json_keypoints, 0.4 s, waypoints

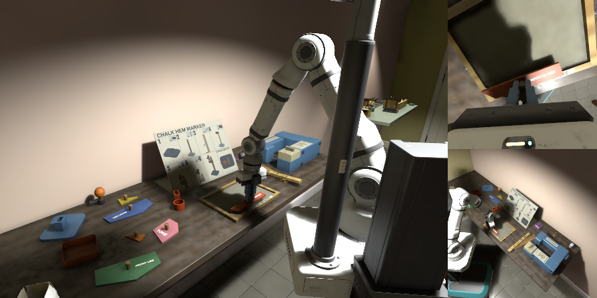R 288 334 52, 1 1 -100, 55 -84 -1, 13. Base. Camera -663 365 618, 93 7 -36, 8 -100 1
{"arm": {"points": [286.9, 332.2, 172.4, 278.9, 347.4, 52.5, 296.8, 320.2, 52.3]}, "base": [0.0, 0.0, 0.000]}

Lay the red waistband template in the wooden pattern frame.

{"arm": {"points": [288.0, 332.3, 163.7, 281.3, 345.6, 43.8, 296.7, 322.2, 43.6]}}
